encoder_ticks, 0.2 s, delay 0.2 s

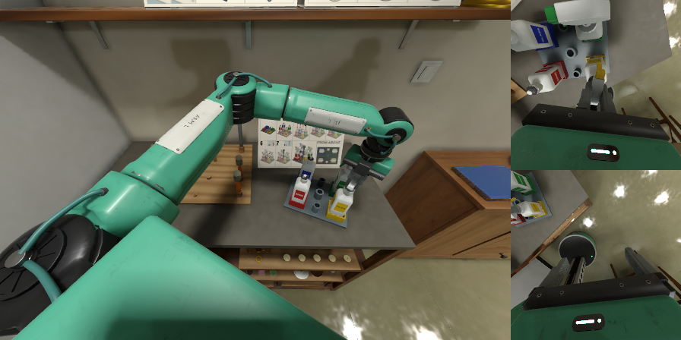R joints -9 130 25 112 131 -86 33, 452 -368 1293, 0 0 -100, 0 -100 0, 110. L joints 98 8 -99 83 -81 84 -119, 588 -67 1062, 0 0 -100, -22 -97 0, 16. Torso joints 696. Base. Head 29 46. Camera 126 37 1488, 61 34 -72, 49 -87 0
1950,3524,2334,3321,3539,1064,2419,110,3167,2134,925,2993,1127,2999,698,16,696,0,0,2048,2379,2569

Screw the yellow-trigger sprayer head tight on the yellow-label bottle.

1951,3523,2334,3321,3539,1064,2419,110,3148,2136,949,2994,1102,3018,214,27,696,0,0,2048,2378,2569
